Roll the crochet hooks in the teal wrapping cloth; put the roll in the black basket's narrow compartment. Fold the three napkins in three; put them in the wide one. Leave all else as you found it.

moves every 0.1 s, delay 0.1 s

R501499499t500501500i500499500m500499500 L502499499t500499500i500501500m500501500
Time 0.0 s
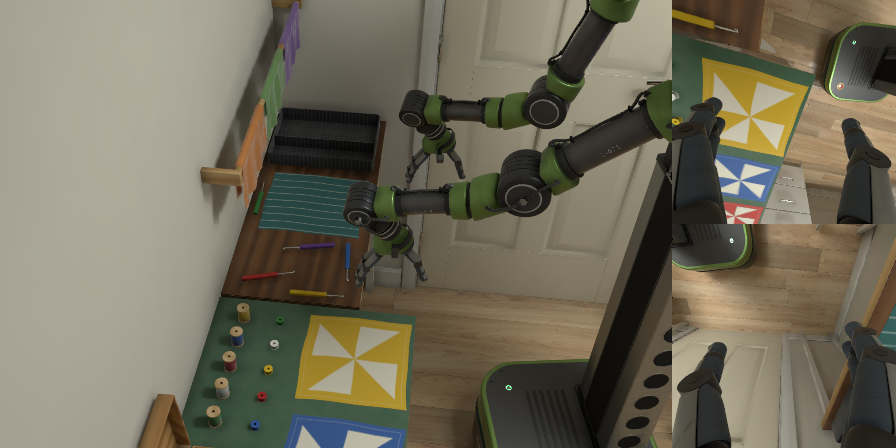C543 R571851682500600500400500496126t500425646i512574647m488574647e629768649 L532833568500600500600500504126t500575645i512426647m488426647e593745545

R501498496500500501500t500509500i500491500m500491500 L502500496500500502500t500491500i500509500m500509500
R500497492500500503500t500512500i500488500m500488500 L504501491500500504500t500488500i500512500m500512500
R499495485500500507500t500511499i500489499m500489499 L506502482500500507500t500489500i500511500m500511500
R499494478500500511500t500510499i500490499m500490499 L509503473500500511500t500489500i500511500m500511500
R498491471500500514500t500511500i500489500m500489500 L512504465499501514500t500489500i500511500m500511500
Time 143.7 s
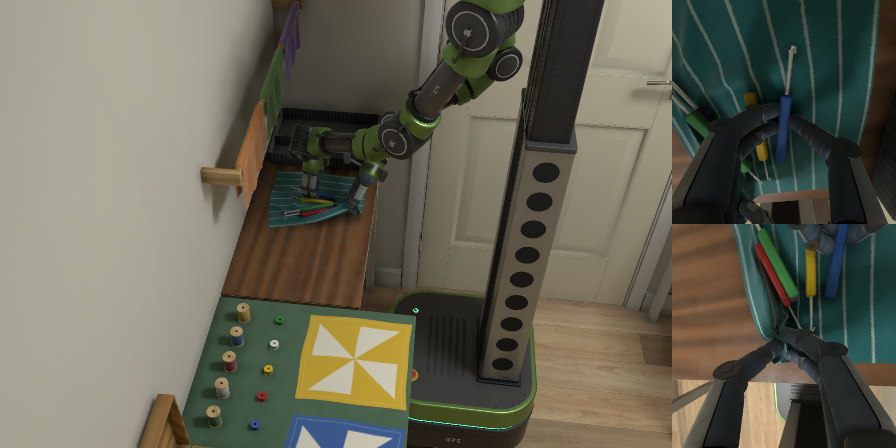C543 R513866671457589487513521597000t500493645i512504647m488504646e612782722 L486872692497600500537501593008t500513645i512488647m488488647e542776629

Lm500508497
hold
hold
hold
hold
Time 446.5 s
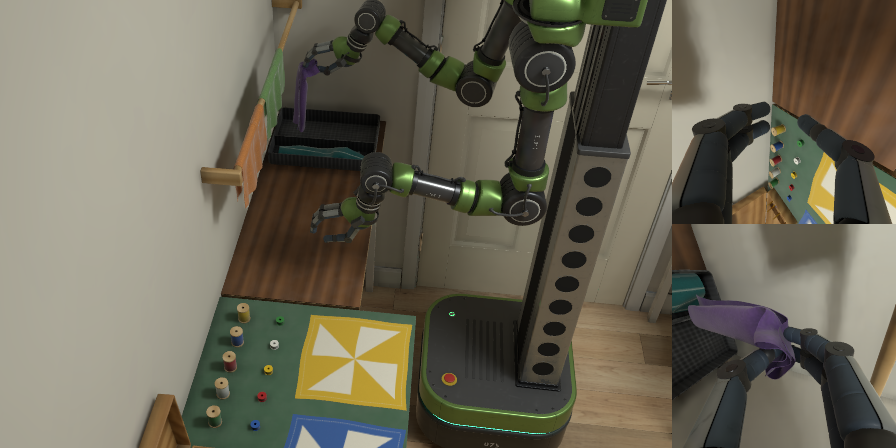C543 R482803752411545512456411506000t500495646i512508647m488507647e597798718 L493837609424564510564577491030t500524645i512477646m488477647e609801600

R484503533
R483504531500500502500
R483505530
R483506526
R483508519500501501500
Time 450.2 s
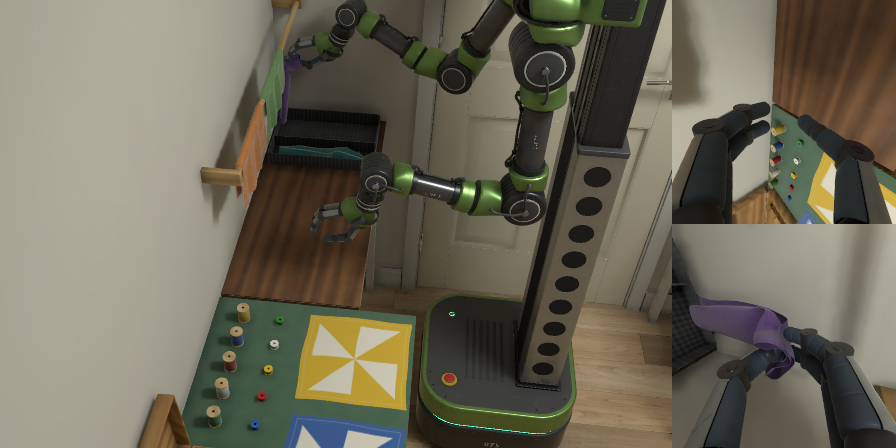C543 R471811768411544512457410506000t500495646i512508647m488507647e588795726 L493837609424564510564577491030t500524645i512477646m488477647e609801600

R508521498500500496500
R507524499500500496500
R507524499500500496500
R510523498499500495500
R513520498499500494500
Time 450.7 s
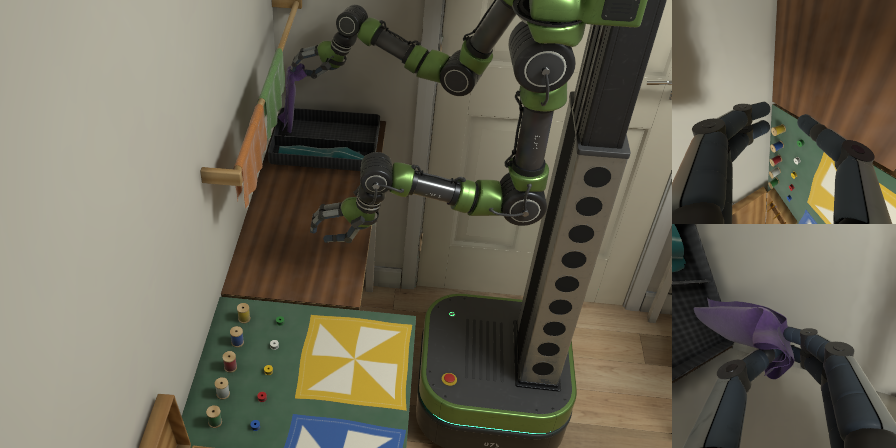C543 R474820768414549512451413506000t500495646i512508647m488507647e590795725 L493837609424564510564577491030t500524645i512477646m488477647e609801600

R517518498499500494500
R519517497499500493500
R520517497499500493500
R521517497499500493500
R521517497499500493500
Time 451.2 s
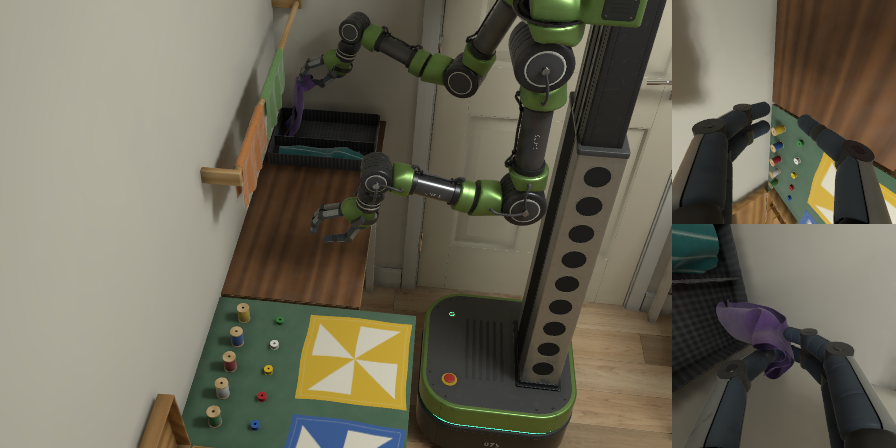C543 R481828767419557511443418508000t500495646i512508647m488507647e593797723 L493837609424564510564577491030t500524645i512477646m488477647e609801600

R521517497499500493500
R520517497499501493500
R520517497499501493500
R520517497500500493500
R520518497499500493500
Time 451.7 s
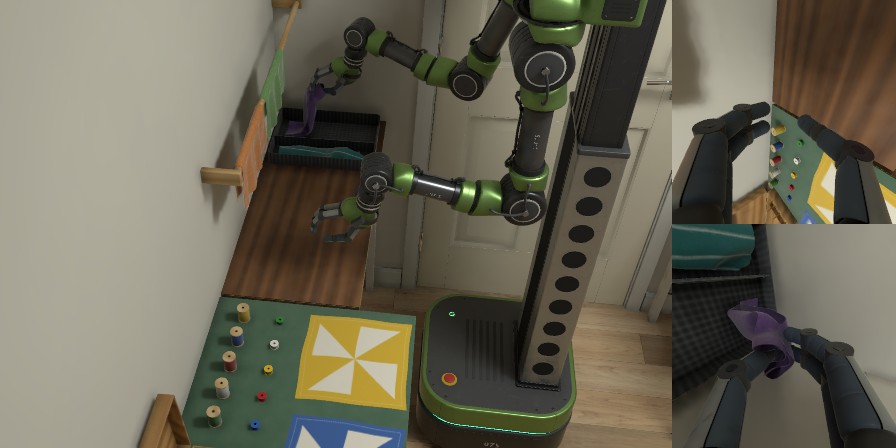C543 R489836765425565511436424509000t500495646i512508647m488507647e596798722 L493837609424564510564577491030t500524645i512477646m488477647e609801600

R520518497499500493500
R520518497499500493500
R520518497499500493500
R520518497499500493500
R520518497499500493500
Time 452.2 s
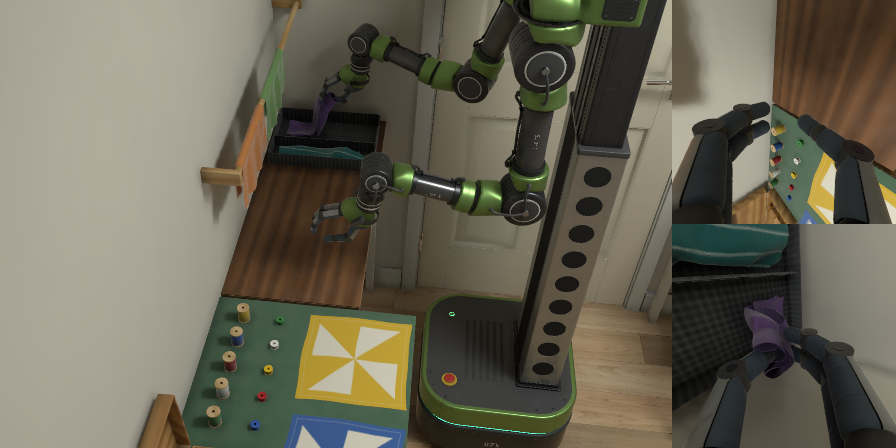C543 R497844764432572510428431510000t500495646i512508647m488507647e599799721 L493837609424564510564577491030t500524645i512477646m488477647e609801600

R520518497499500493500
R519518497499500493500
R519518498499500492500
R519518497499500491500
R519518497499500490500
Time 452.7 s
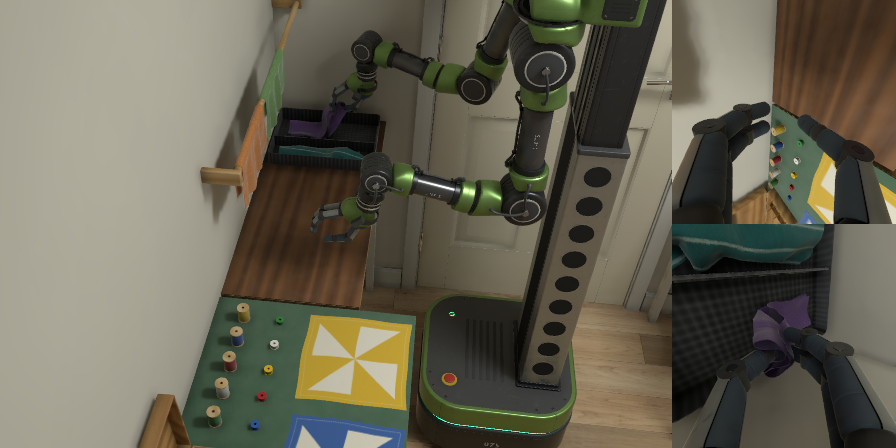C543 R505851763439579508422439511000t500495646i512508647m488507647e601799720 L493837609424564510564577491030t500524645i512477646m488477647e609801600

R519518497499500490500
R519518497499500490500
R519518497499500490500
R519518498499500490500
R517517498499500491500
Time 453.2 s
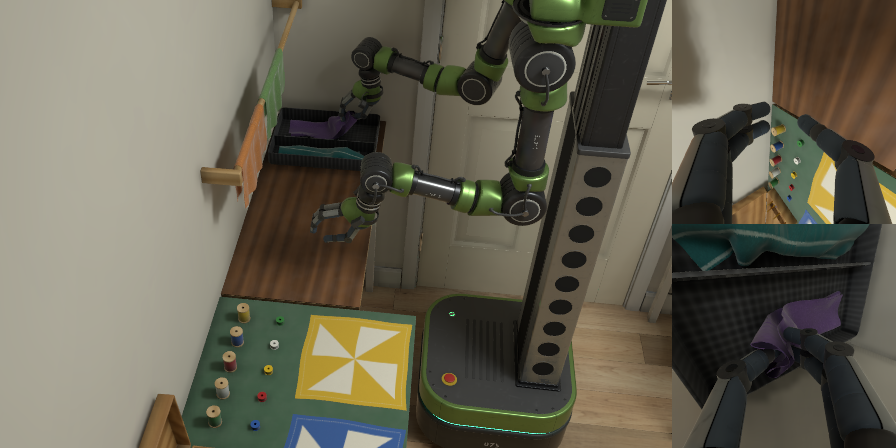C543 R512859762451587507414450512000t500495646i512508647m488507647e601799720 L493837609424564510564577491030t500524645i512477646m488477647e609801600

R516514498499500493500
R512511498499500494500
R510508498
hold
R504502499500500499500
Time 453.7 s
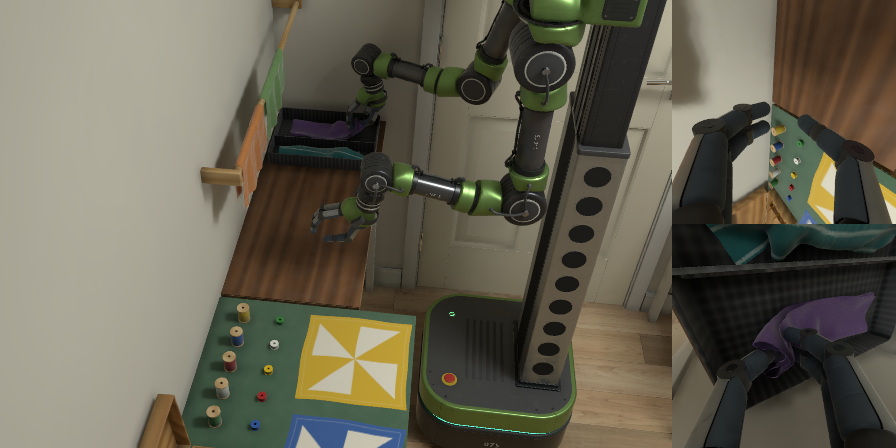C543 R518865762459591506410459513000t500495646i512508647m488507647e601799720 L493837609424564510564577491030t500524645i512477646m488477647e609801600

hold
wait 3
Rt500515492
R502499499t500508495i500494496m500494496
R503499499t500494499i500505499m500505499
R504499499t500485500i500512500m500513500
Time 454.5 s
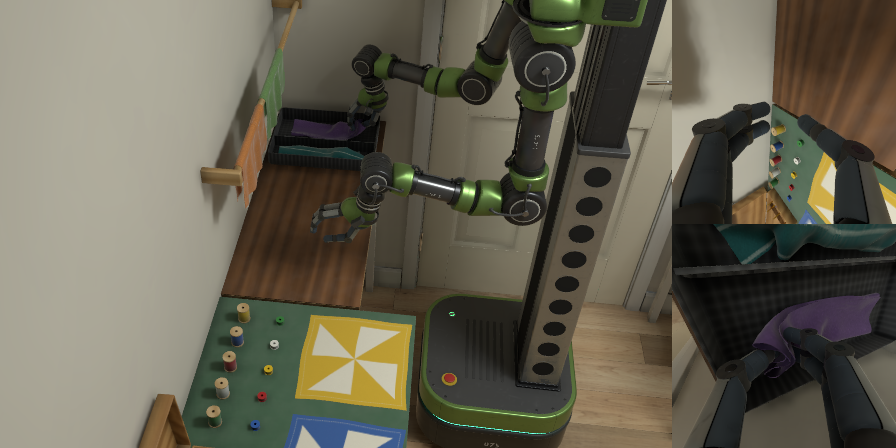C543 R519865761460591506410459513000t500494645i512509646m488508646e601799720 L493837609424564510564577491030t500524645i512477646m488477647e609801600

Rt500483500i500513500m500514500
R503498500m500510500
R503497500t500495500i500504500
R503496500m500501500
R503495499
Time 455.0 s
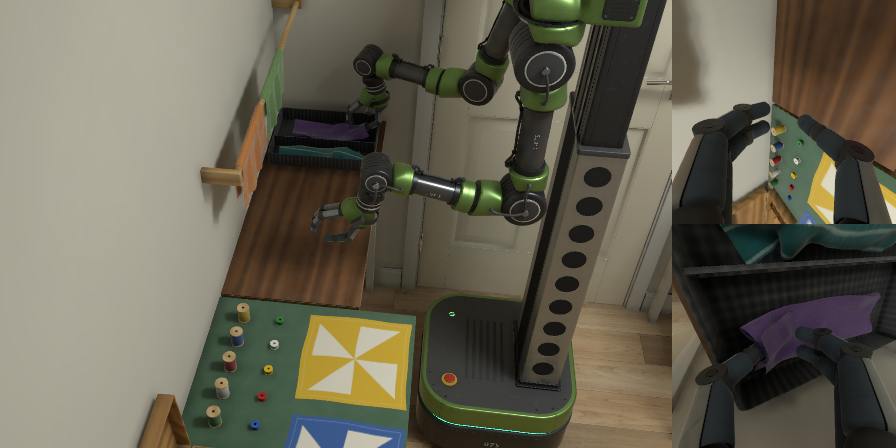C543 R520865761460591506410459513026t500478646i512521646m488521646e602799719 L493837609424564510564577491030t500524645i512477646m488477647e609801600

R504494499
R506492499
R507491499
R509488499
R511486498
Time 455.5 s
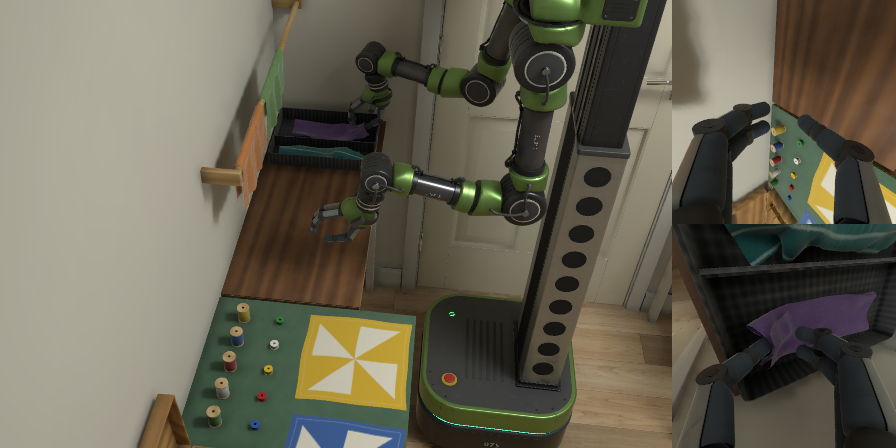C543 R522862761460591506410459512026t500478646i512521646m488521646e604800718 L493837609424564510564577491030t500524645i512477646m488477647e609801600

R512482498
R512478498
R510476499
R507479499
hold
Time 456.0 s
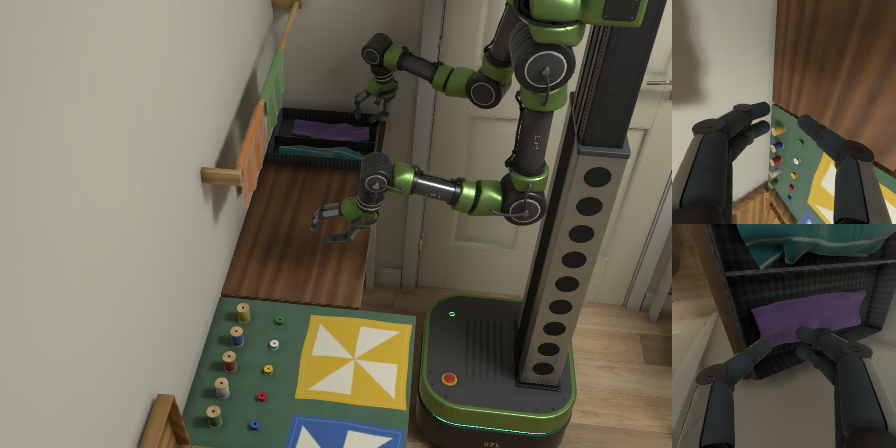C543 R526854760459591506410459513026t500478646i512521646m488521646e608800717 L493837609424564510564577491030t500524645i512477646m488477647e609801600

hold
hold
hold
R499496498501500503500t500496500i500505500m500504500 L501498502500500502500t500505500i500496500m500496500
R498494495501500505500t500488500i500513500m500513500 L501497505501500504500t500513500i500488500m500487500
R497490490501501509500t500487500i500514500m500514500 L501496510501501507500m500488500
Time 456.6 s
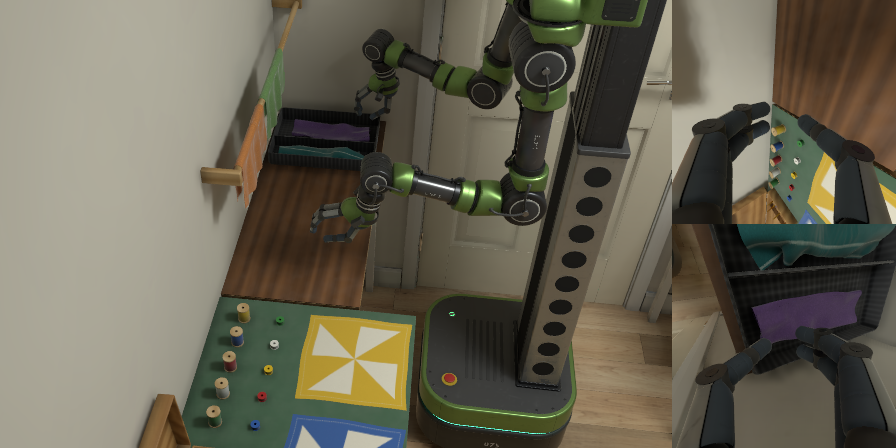C543 R526852760458591506410458512030t500475646i512523646m488523646e608801716 L493836610423563510563577491035t500527645i512475646m488475647e610801600

R495487486502501512500t500490500 L500494514502501509500
R493485483502502516500 L499493518502501512500
R492483481503502518500 L499492520502501514500
R491482480503502520500 L499491522502501515500
R491481479503501520500 L500491523503501515500
